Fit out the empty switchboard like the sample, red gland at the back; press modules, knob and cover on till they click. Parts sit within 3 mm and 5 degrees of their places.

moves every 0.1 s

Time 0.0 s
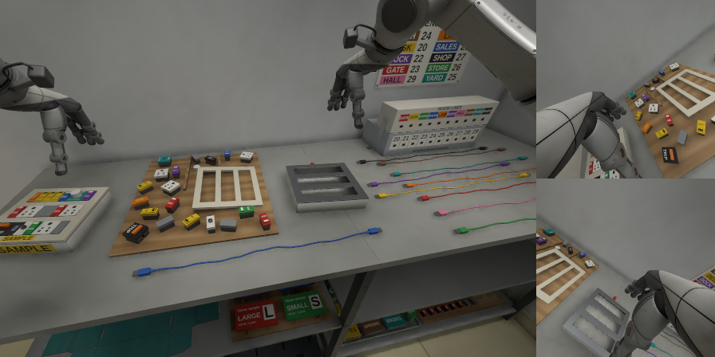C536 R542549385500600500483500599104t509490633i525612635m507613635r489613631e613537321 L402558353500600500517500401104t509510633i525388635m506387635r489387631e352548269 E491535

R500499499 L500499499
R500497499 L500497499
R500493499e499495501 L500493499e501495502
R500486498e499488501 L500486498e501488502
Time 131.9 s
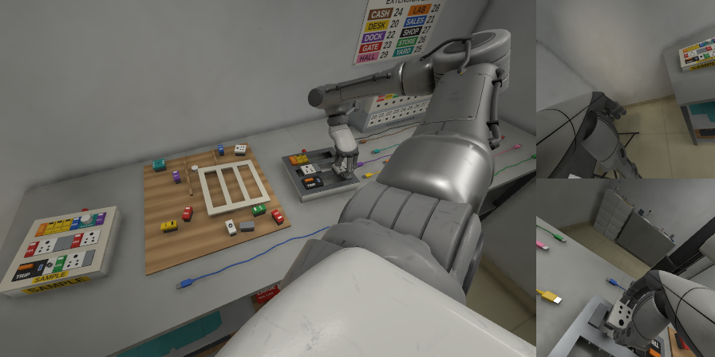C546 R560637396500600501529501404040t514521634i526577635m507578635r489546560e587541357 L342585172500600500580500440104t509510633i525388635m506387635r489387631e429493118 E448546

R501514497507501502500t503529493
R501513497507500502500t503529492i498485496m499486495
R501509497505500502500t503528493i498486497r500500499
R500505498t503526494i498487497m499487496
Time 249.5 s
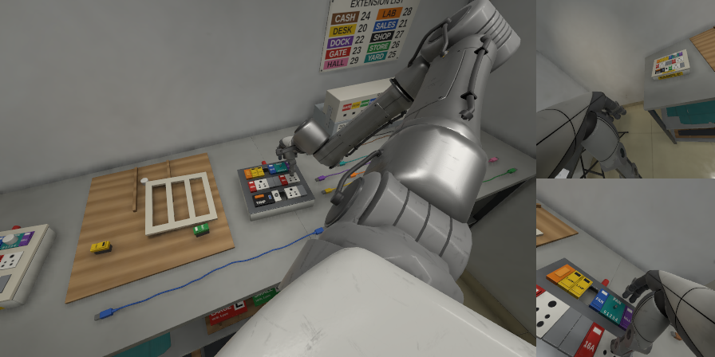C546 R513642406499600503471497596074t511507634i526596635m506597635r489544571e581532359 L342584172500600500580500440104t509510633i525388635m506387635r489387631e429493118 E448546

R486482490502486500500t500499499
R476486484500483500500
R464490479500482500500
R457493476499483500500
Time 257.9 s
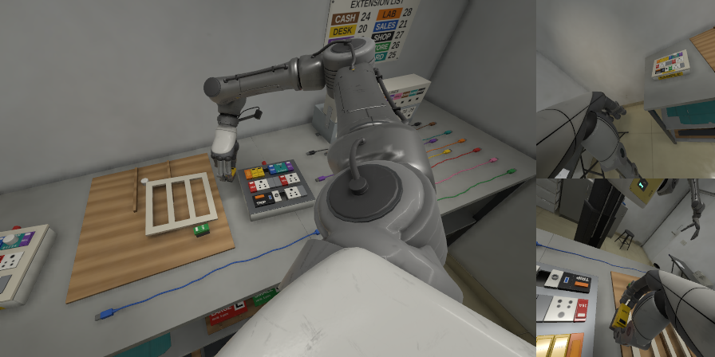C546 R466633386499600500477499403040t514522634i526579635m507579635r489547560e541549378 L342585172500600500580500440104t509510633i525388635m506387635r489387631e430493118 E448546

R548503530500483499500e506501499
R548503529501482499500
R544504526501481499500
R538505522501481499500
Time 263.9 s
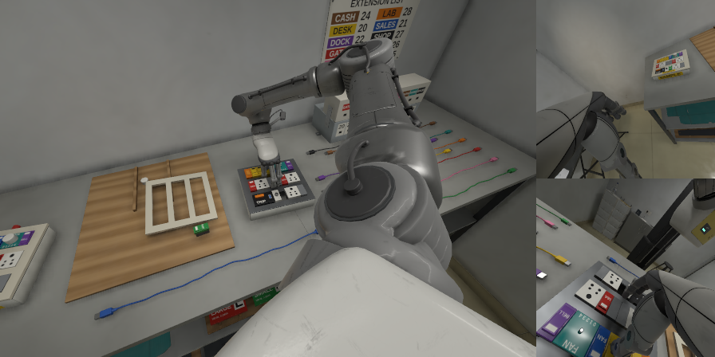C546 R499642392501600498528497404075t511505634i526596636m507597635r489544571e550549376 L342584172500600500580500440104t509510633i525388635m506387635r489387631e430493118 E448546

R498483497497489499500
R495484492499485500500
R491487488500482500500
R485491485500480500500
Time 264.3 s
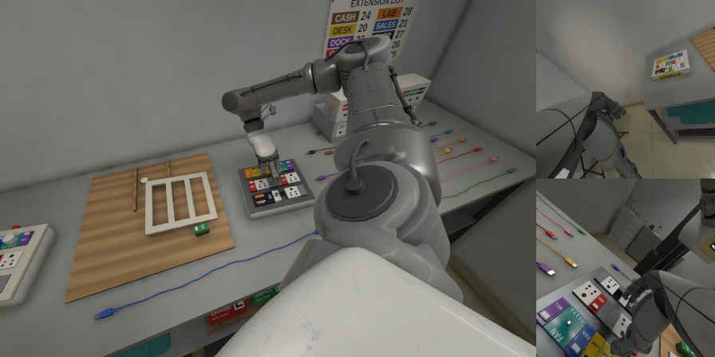C546 R496637389501600497549497413074t511506634i526596636m507597635r489544571e548548377 L342584172500600500580500440104t509510633i525388635m506387635r489387631e430493118 E448546

R481494483500480500500
R478494481500480500500
R476495477500480500500
R474496474501481500500
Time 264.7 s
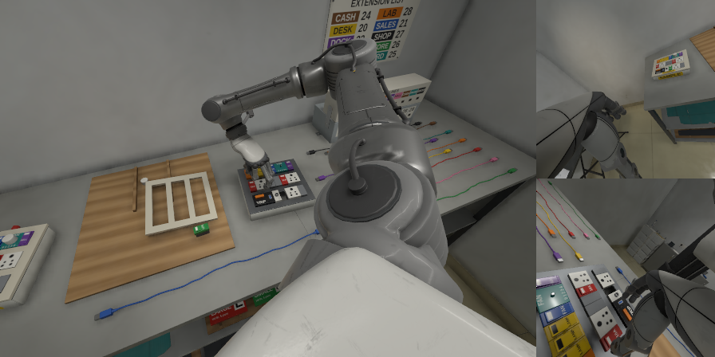C546 R487635381502600498572497430074t511506634i526596636m507597635r489544571e542550378 L342584172500600500580500440104t509510633i525388635m506387635r489387631e430493118 E448546

R471496473501481500500e472505504
R469497472500480501500e467505503
R468499471500480501500
R468500470500480501500
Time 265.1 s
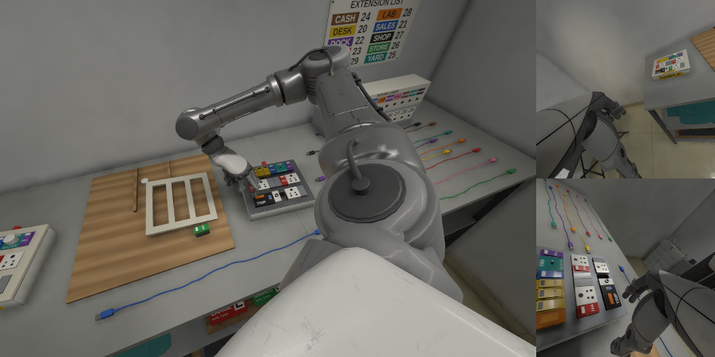C546 R476635371502600499587498450074t511506634i526596636m507597635r489544571e530553379 L342585172500600500580500440104t509510633i525388635m506387635r489387631e430493118 E448546

R468500470500481501500
R469501470500481500500e457503498
R470502472500480501500e455499496
R471503473500480501500e458498495
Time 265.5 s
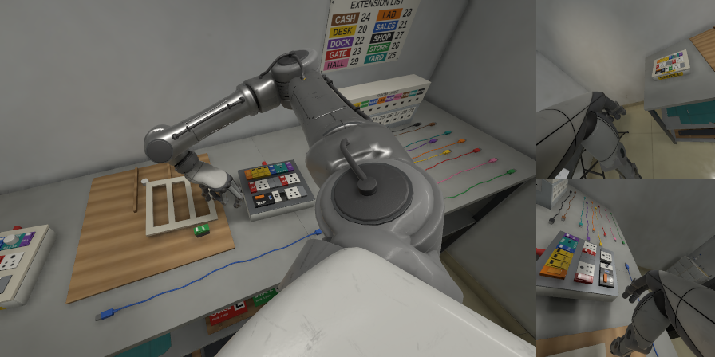C546 R461636358502600500598498480074t511506634i526596636m507597635r489544571e514554378 L343585172500600500580500440104t509510633i525388635m506387635r489387631e430492118 E448546

R473505474500481501500e459498493
R476505477500481501500e462498492
R478505480500480501500e464496491
R483507483500480501500e467495490
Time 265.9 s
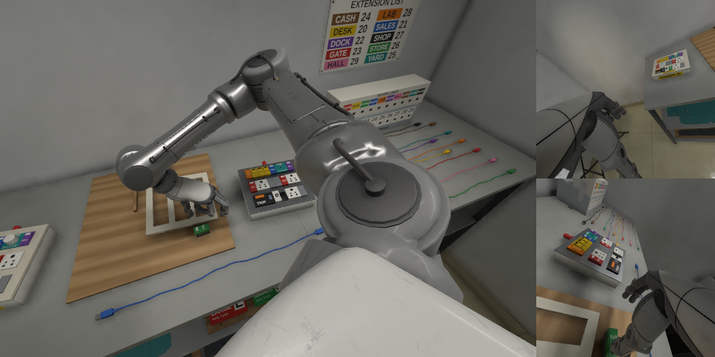C546 R451638348501600500600499508074t511506634i526596636m507597635r489544571e498553375 L343585172500600500580500440104t509510633i525388635m506387635r489387631e430492118 E448546

R486507486500481501500e473498491
R490508490500482501500
R495508494500485501500
R498506497500489501500
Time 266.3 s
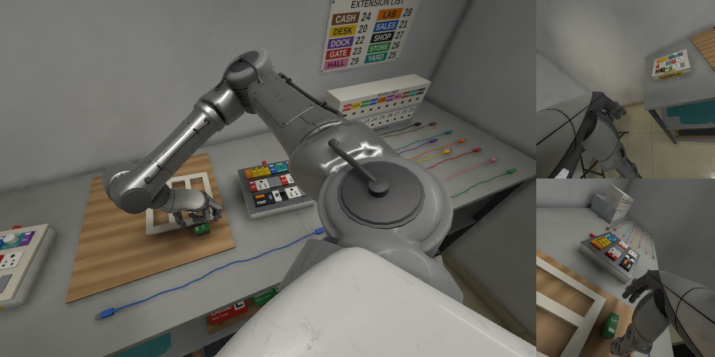C546 R447641345500600501595500531074t511506634i526596636m507597635r489544571e490554373 L343585172500600500580500440104t509510633i525388635m506387635r489387631e430492118 E448546

R500504499500493501500
R501502500500496500500
hold
hold
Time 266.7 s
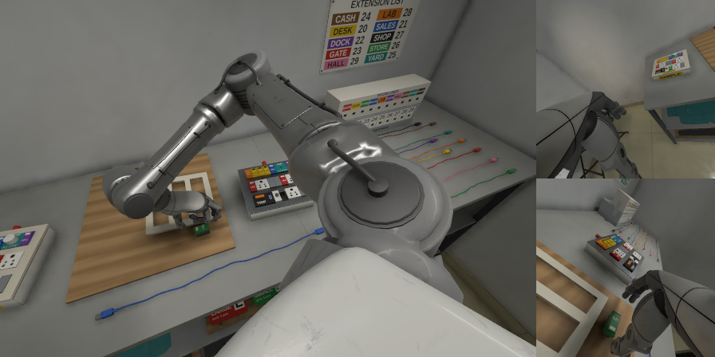C546 R447642345500600501593500536074t511506634i526596636m507597635r489544571e490554372 L343585172500600500580500440104t509510633i525388635m506387635r489387631e430492118 E448546

hold
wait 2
R503500501
hold
hold
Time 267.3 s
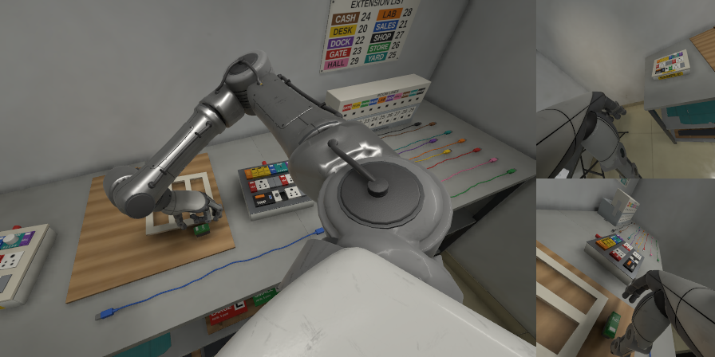C546 R447642345500600501593500536074t511506634i526596636m507597635r489544571e490554372 L343584172500600500580500440104t509510633i525388635m506387635r489387631e430493118 E448546

R501499500
hold
R501504500500499501500t500501500i500498500m500496500
R500514499499497501500t501505500i500494500m500493500
R500520498499497501500t501508500i500491500m500490500
R500520499500498501500t502510500i500490500m500490500
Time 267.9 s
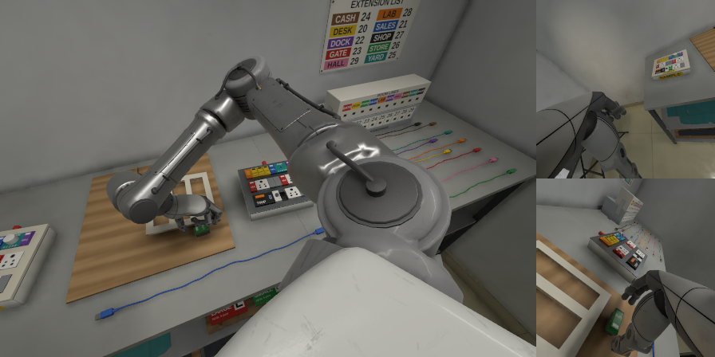C546 R447647344500600500592500538063t512510634i526590636m507590635r489544571e489558372 L343584172500600500580500440104t509510633i525388635m506387635r489387631e430492118 E448546

R501516500t502510500i500489500m500489500
R501511500500499500500t502510500i500490500m500495500
R501506500t501508500i500495500m500495500
Rt500503500i500497500m500496500
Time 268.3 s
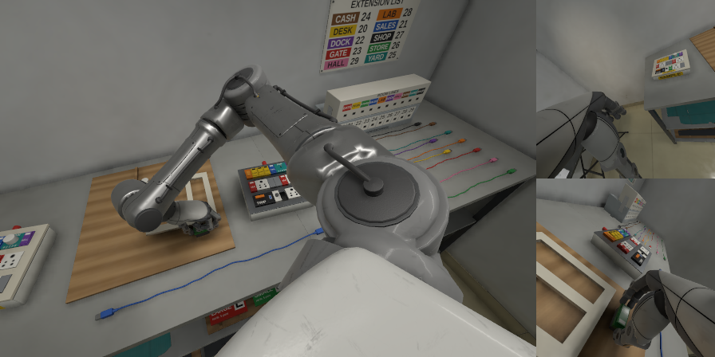C546 R446652344500600500592500540043t514521634i526580636m507580635r489544571e488561371 L343585172500600500580500440104t509510633i525388635m506387635r489387631e430492118 E448546

Rt500501499i499496499m500498499
Rt500506499i499494499m500497499r500500498
Rt501511498i499494499m500496499r500500497
Rt501511498r500500497
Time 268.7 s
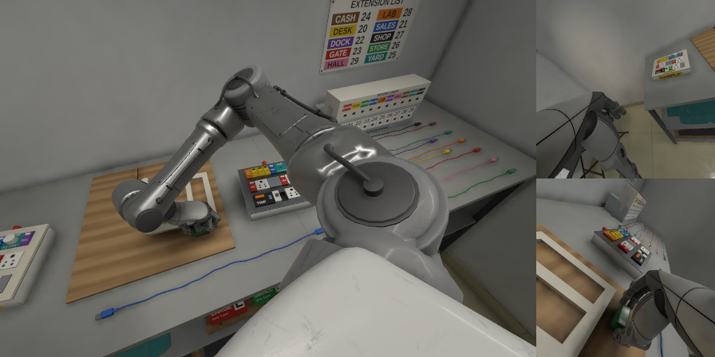C546 R446652344499600500592501540041t514521634i526578635m507578635r489544569e489561371 L343585172500600500580500440104t509510633i525388635m506387635r489387631e430493118 E448546

Rt501512498i499493499m500495499r500500497
Rt501512498r500500497
Rt500511498r500500497
R501494500t500512498r500501497
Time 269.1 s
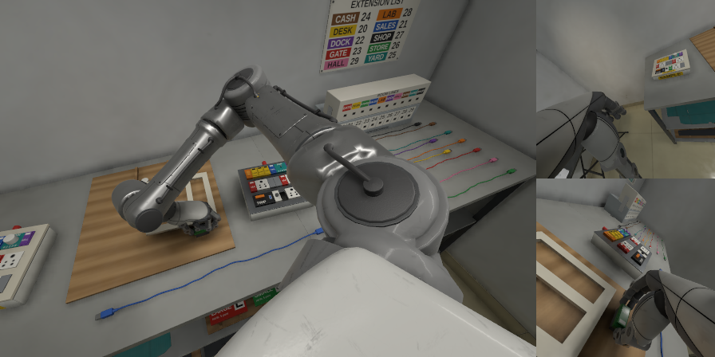C546 R446652344500600500592500540040t514521634i526578636m507578635r489544565e489561371 L343585172500600500580500440104t509510633i525388635m506387635r489387631e430493118 E448546

R501485500t500512498r500501497
R502476501500502500500t500512498r500501497
R502470501500504500500t500512498
R504472501500509500500t500512498r500501498
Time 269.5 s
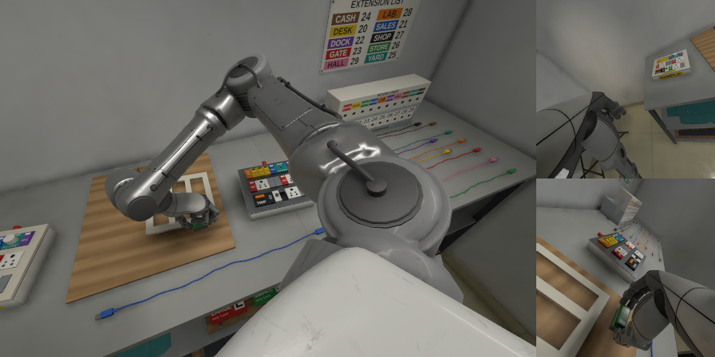C546 R447642345499600500593501536040t514521634i526578636m507578635r489545561e490556372 L343585172500600500580500440104t509510633i525388635m506387635r489387631e430493118 E448546

R507480502500514500500t500512498
R512487505500518500500t500512498r500501499
R516490508499519500500t500512498e517490506
R521491510499519500500t500512498
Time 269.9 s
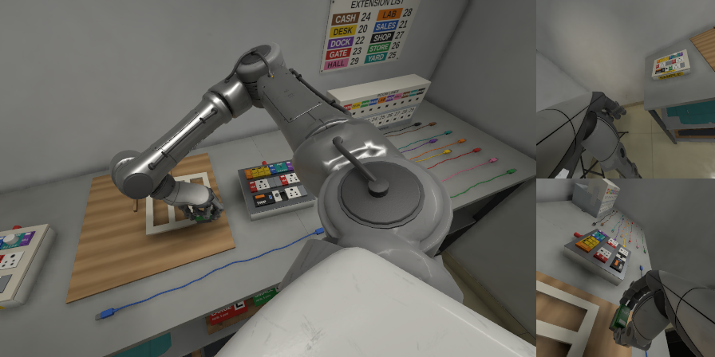C546 R451637347499600500599501512040t514521634i526578636m507578635r489546560e496551374 L343585172500600500580500440104t509510633i525388635m506387635r489387631e430493118 E448546

R525492511500519500500t500512498
R529493513500519500500t500512498
R531494514499519500500t500512498
R533494515499519499500t500512498i500493499
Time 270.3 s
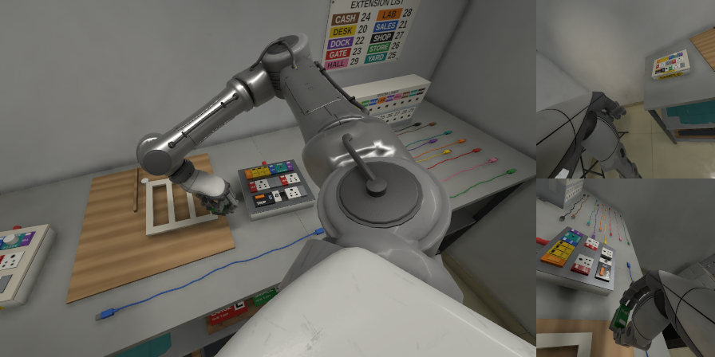C546 R463634352499600500599501484040t514521634i526578636m507578635r489546560e509548378 L343585172500600500580500440104t509510633i525388635m506387635r489387631e430493118 E448546

R534495516500519499500t500512498
R537496517500519500500t500512498
R538498517500519500500t500512498
R538498517500519500500t500512498e540488498
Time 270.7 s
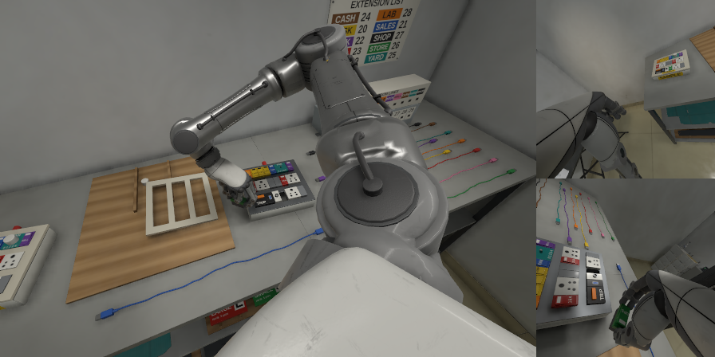C546 R477633359499600500591501458040t514521634i526578636m507578635r489546560e526544379 L343585172500600500580500440104t509510633i525388635m506387635r489387631e430492118 E448546

R538499517499519500500t500512498e538488497 Le498502500
R537499517499519500500t500512498
R536499517500519499500t500512498
R534502515500519499500t500512498
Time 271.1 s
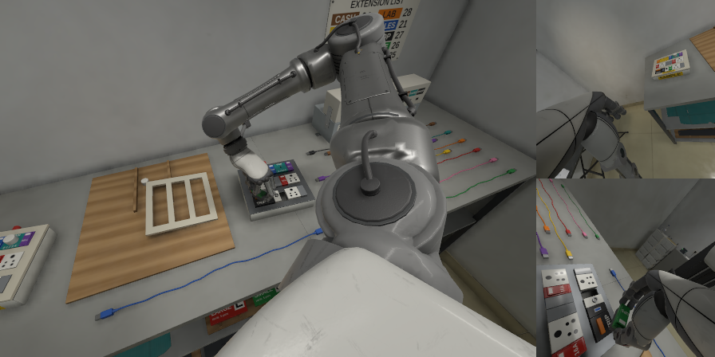C546 R492633366499600500576500435040t514521634i526578636m507578635r489546560e542539377 L342585172500600500580500440104t509510633i525388635m506387635r489387631e430493118 E448546

R532502514500519500500t500512498
R530502513500519500500t500512498
R528502512500519500500t500512498
R524503510500519499500t500512498
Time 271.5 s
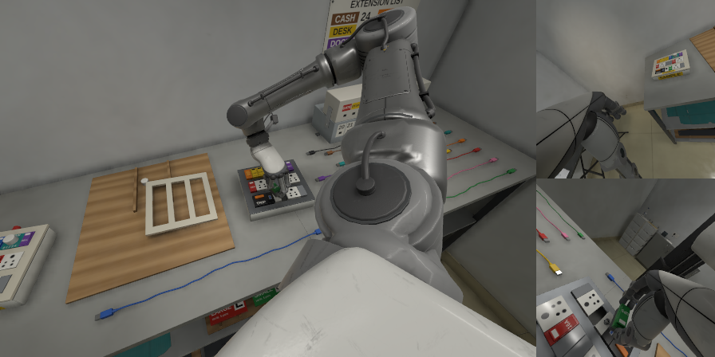C546 R503634371499600500556500417040t514521634i526578636m507578635r489546560e554537374 L342584172500600500580500440104t509510633i525388635m506387635r489387631e430493118 E448546

R520505509500519500500t500512498
R515505507500517500500t500512498
R511504504500516500500t500512498
R506503502500513500500t500512498
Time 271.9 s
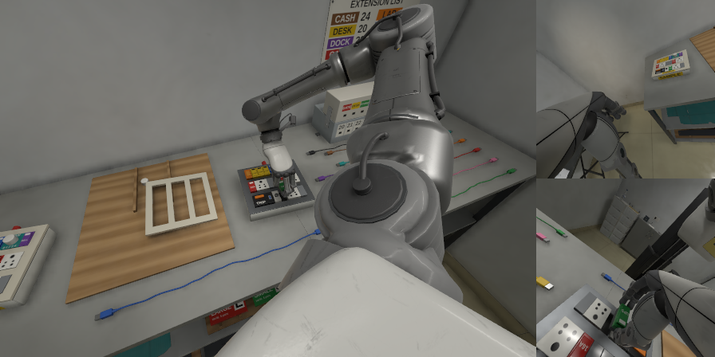C546 R508636374499600500537500407040t514521634i526578636m507578635r489546560e560536371 L342584172500600500580500440104t509510633i525388635m506387635r489387631e429493118 E448546

R503502500500509500500t500512498
R501501499500505500500t500512498
Rt500512498
Rt500512498
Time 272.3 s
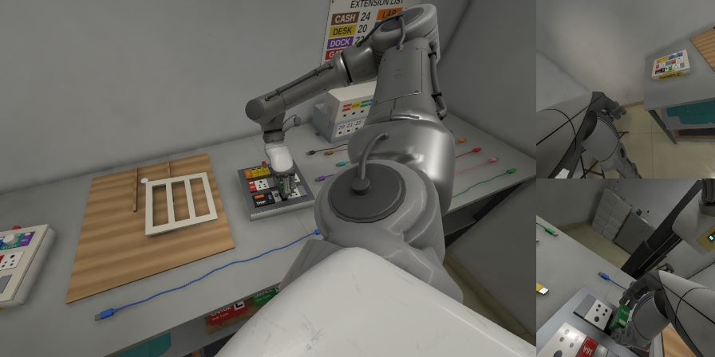C546 R509637374499600500528500404040t514521634i526578636m507578635r489546560e562536371 L342584172500600500580500440104t509510633i525388635m506387635r489387631e429493118 E448546

Rt500512498
Rt500512498
Rt500512498
Rt500512498
R500499499t500512498
R500499498t500512498
Rt500512498
Rt500512498
Rt500512498
R501500500t500514497i499492498m499494498
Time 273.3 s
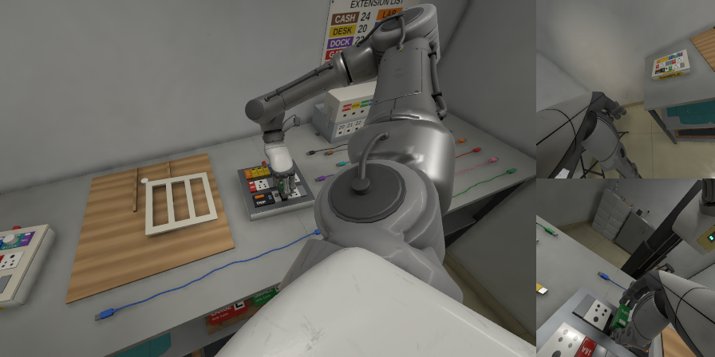C546 R509637374499600500528500404040t514521634i526578636m507578635r489546560e562535371 L342584172500600500580500440104t509510633i525388635m506387635r489387631e429493118 E448546

R501505499504500501500t501523495i498487497m499490497r500500501
R502510498508501502500t502527493i498485496m499488496
R502511498508501502500t502529492i498484496m500487496
R502510498506500502500t502528492r500500499
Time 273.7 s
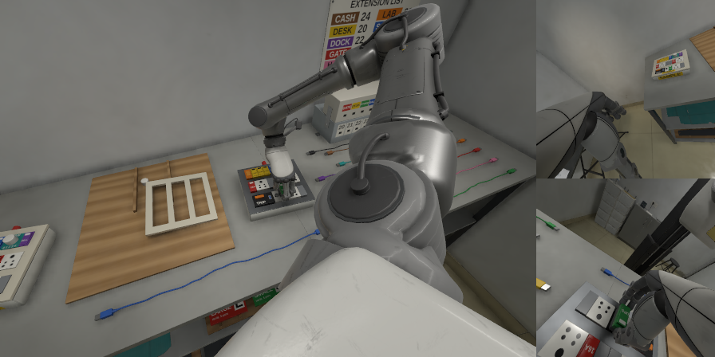C546 R509640374498600508527508404039t514522634i526577635m507578635r489546561e563535370 L342584172500600500580500440104t509510633i525388635m506387635r489387631e430493118 E448546

R501507498503500501500t502527493i498485496
R501505498t501525494i498486497m499488497
R501503498t501523495i498487497m499489497
R501504498t501521495i499488497m499490497
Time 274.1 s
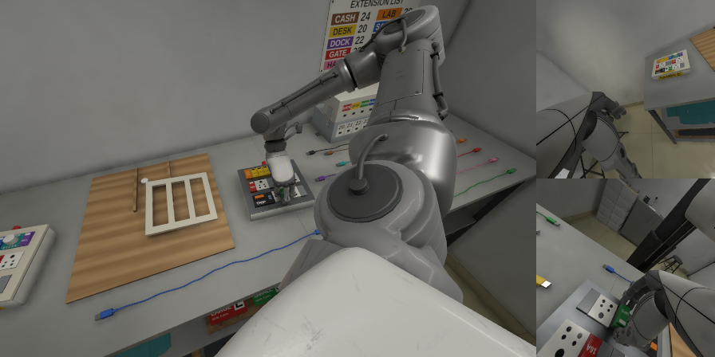C546 R509643374497599510527511404039t514522634i526577635m507577635r489546560e563536370 L342584172500600500580500440104t509510633i525388635m506387635r489387631e429493118 E448546

R501505500497500499500t501519496i499489498m500492498
R500506502493500498500t500517497i499490498m500493498e486507507
R499507503492500498500t500516497e483508508
R499508503494500499500t500516497i499491498
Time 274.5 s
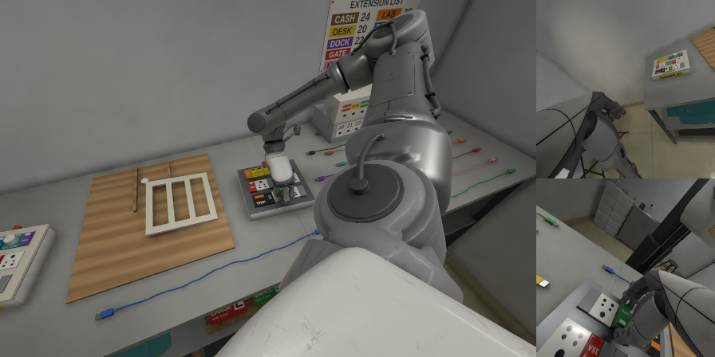C546 R509645374499600503527503404040t514521634i526577635m507577635r489546560e559538372 L342585172500600500580500440104t509510633i525388635m506387635r489387631e429493118 E447546

Rt501518496
R501503500t501520496i498489498m500492498
Rt501523495i498487497m499490497
Rt501524494i498486497m499489497
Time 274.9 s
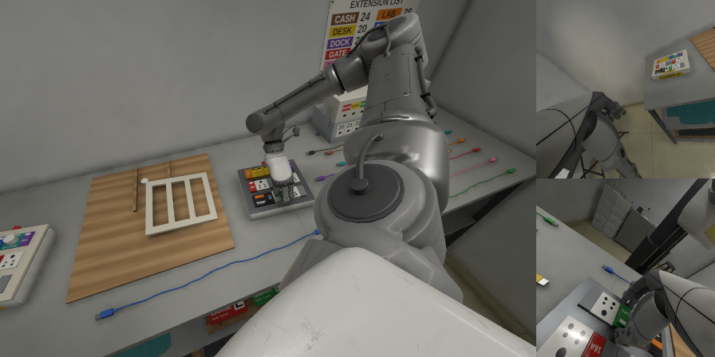C546 R509646374499600500527501404039t514522634i526577635m507578635r489546560e558539373 L342585172500600500580500440104t509510633i525388635m506387635r489387631e429493118 E448546

Rt501519496i499490498m500492498
R500500501t500506499i500497499m500497499
R500499502t500499500i500501500m501500500
R501498502m500501500
R501495501t500499500
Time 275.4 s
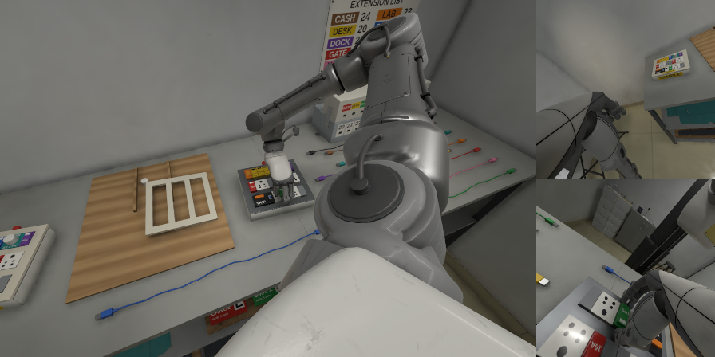C546 R509646375499600500527500404043t514521634i526580636m507580635r489546560e558539373 L342585172500600500580500440104t509510633i525388635m506387635r489387631e429493118 E448546

R501486500500500499500t500499500i499500500m500500499
R501478498499500499500t499497500i500502500m500502500
R505481489498500499500t499493500i500507500m500507500r500499503
R509491478497500499500t499491500i500510500m500510500r500498506
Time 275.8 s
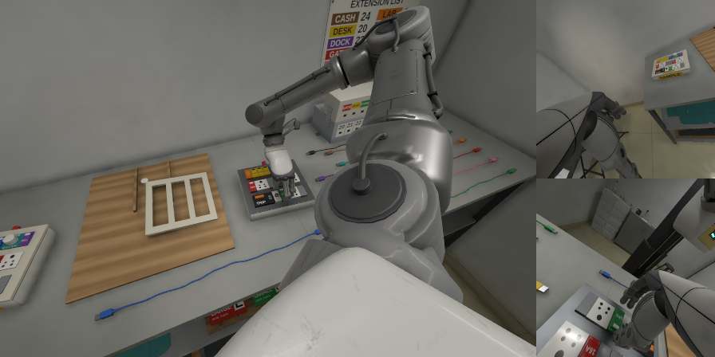C546 R510640373500600499527499404049t513517634i526582636m507583635r489546561e561536371 L342584172500600500580500440104t509510633i525388635m506387635r489387631e430493118 E448546

R511498474497500499500t498490500i500511500m500511500r500497507
R510501476497500500500t498490500i500510500m500510500r500499506
R507503484498500500500t499494500r500500505
R504506491
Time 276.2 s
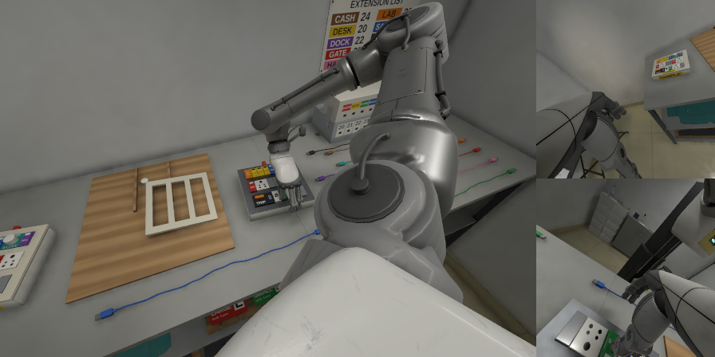C546 R513640364501600496527496404074t511506634i526595636m507596635r489544569e564535370 L342584172500600500580500440104t509510633i525388635m506387635r489387631e429493118 E448546

R501508496r500500502
R501510498
R501510499
R501513499
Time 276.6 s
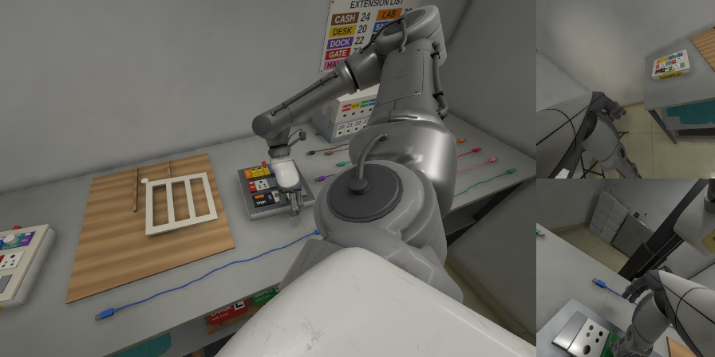C546 R514643364501600497527496404076t511504634i526596636m507596635r489544571e564536370 L342585172500600500580500440104t509510633i525388635m506387635r489387631e429493118 E448546

R501516500
R501518501t500503501
R501518501
hold
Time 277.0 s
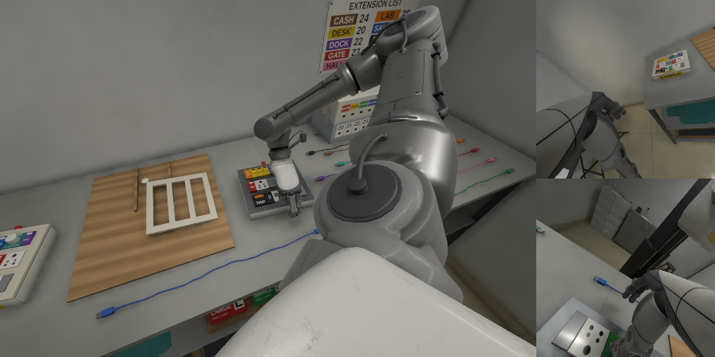C546 R513644365499600501527501404077t511503633i526596636m507596635r489544571e564536372 L342585173500600500580500440104t509510633i525388635m506387635r489387631e429493120 E448546

R501517502t501504501
hold
R501514502t501505501
R501503502
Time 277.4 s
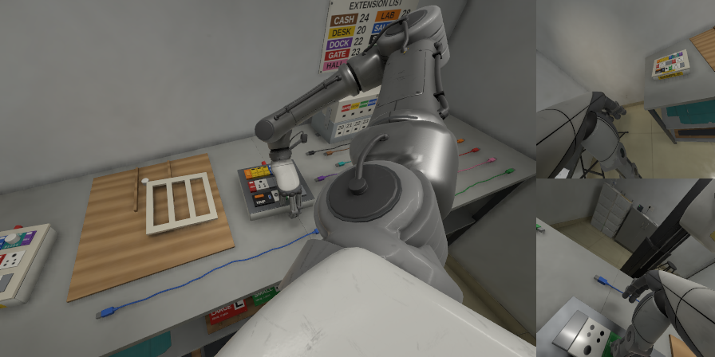C546 R513644365499600502527502404075t511505633i526596636m507596635r489544571e564536371 L342585173500600500580500440104t509510633i525388635m506387635r489387631e429493120 E447546

R500490501
R501488498t500503501
R502491495t500499500
R503499494t500498500
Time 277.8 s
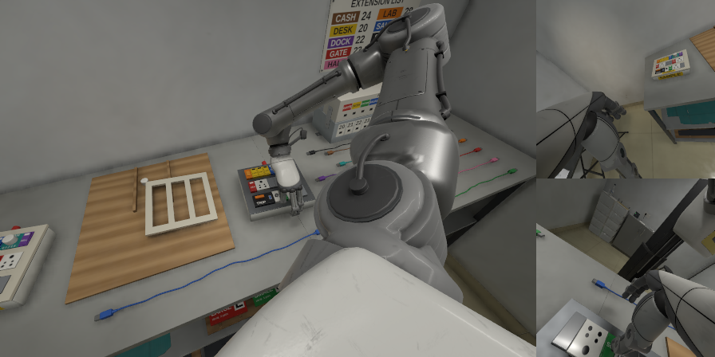C546 R514641362501600496527496404072t512508634i526596636m507596635r489544571e565535369 L342584172500600500580500440104t509510633i525388635m506387635r489387631e430493117 E448546

R502505497t500497499
R501509499
R500511500t500499500
R500510500500499500500
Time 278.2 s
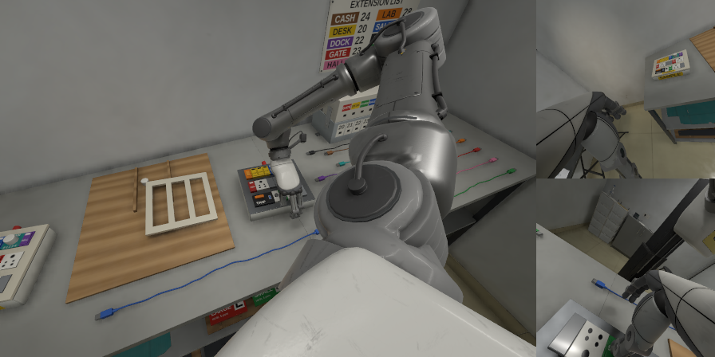C546 R514644362501600496527496404074t511506633i526596636m507596635r489544571e564537370 L342584172500600500580500440104t509510633i525388635m506387635r489387631e429493118 E448546

R501512500e490506505
R501516500
R501519501
R501519501
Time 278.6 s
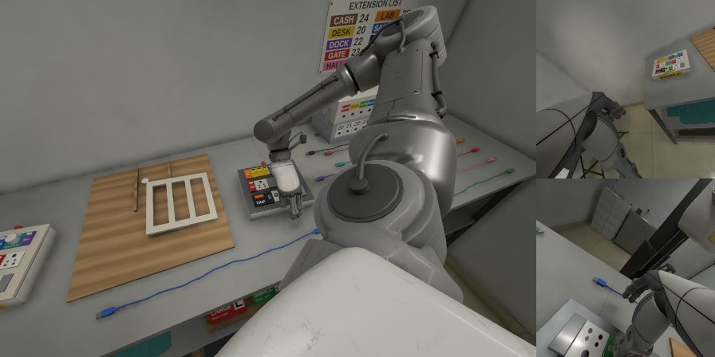C546 R514645364500600500527500404075t511505633i526596636m507596635r489544571e563536372 L342585173500600500580500440104t509510633i525388635m506387635r489387631e429493120 E448546

Rt500500501
hold
hold
R500507503t501504501i500499500m500498500
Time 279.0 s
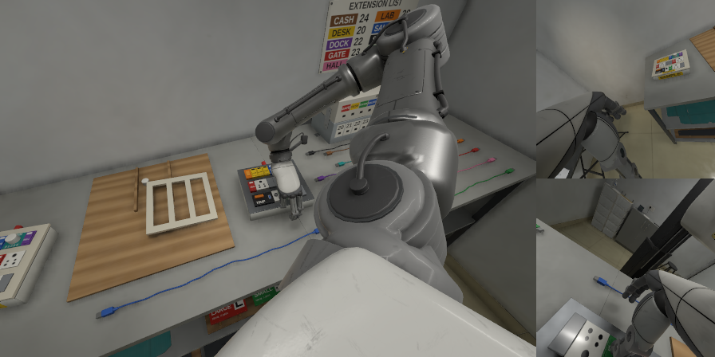C546 R514645364499600502527502404075t511505633i526596636m507596635r489544571e564536372 L342585173500600500580500440104t509510633i525388635m506387635r489387631e429493120 E448546

R500497503492500498500t501507501i500496500m500495500
R499490503493504498500i500492500
R498484501495509498500i500496500m500495500
R493484500497514499500t501503500i500496500m500495500
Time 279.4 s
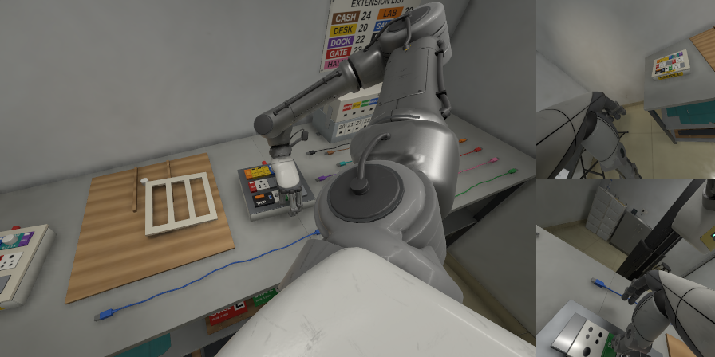C546 R513641362501600497522497402063t512511634i526590636m507591635r489544571e565534368 L342584172500600500580499440104t509510633i525388635m506387635r489387631e429493117 E448546

R486487501499517500500t501503500i500497500
R478492504500519500500t500504500i499497500
R472494507500519500500t501518498i499490499m499491498r500500498
R465495510500519501500t500501500i500499500m500499500r500500501
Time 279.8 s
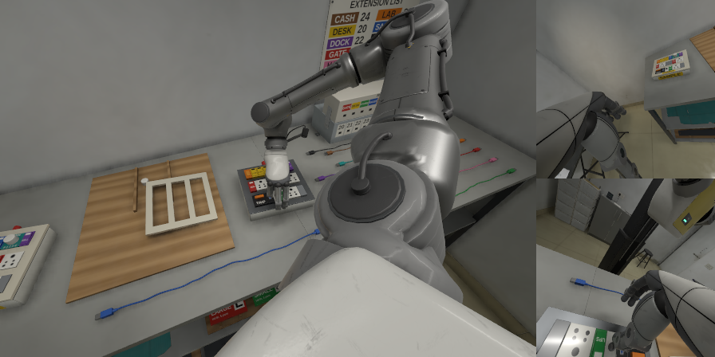C546 R505637365500600496496496400050t513519634i525585635m507585635r489544571e564534369 L342584172500600500580500440104t509510633i525388635m506387635r489387631e429493118 E447546

R459495511500519501500r500500501
R455496512500519500500m500504501e480504509
R451496513501519500500e476505510
R448496513501519501500e474506510
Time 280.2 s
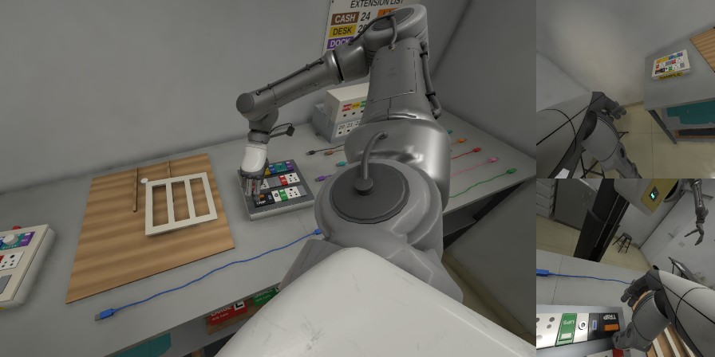C546 R486636370500600496469496405055t513515634i526586636m507587635r489544571e557536373 L342584172500600500580500440104t509510633i525388635m506387635r489387631e429493118 E448546

R447497513501518501500e472508510
R447498514501517501500e471507509
R447499514501517501500
R447499514501516501500
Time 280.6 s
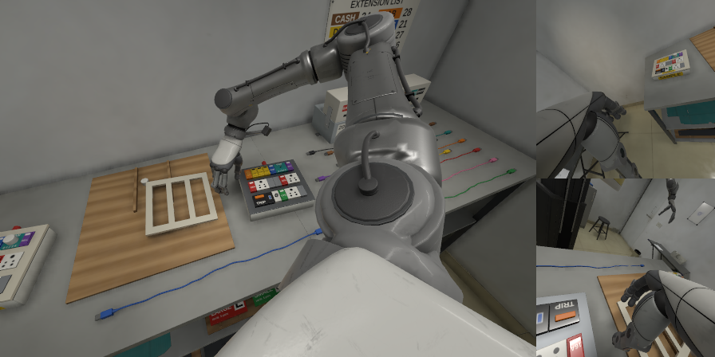C546 R465635375499600497447497415055t513515634i526586636m507587635r489544571e545539376 L342585172500600500580500440104t509510633i525388635m506387635r489387631e430493118 E448546

R447499514501516500500
R447500514502516500500e464506505
R447500514502516501500e461504504
R447501514501516501500
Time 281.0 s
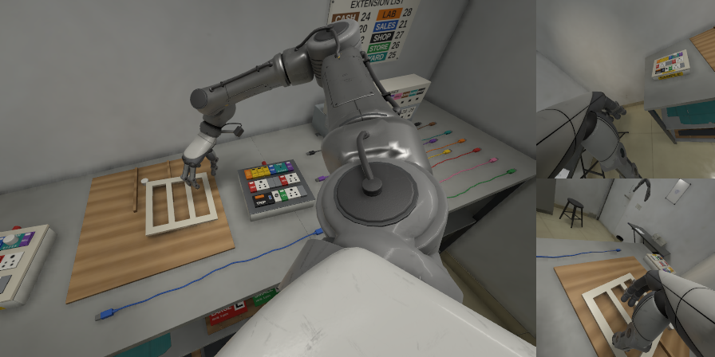C546 R443635381499600498429498430055t513515634i526586636m507587635r489544571e530542379 L342585172500600500580500440104t509510633i525388635m506387635r489387631e430493118 E448546

R447501514501516501500
R447502514502517500500
R448502514502517500500e457503496
R448504514502517501500e455504494
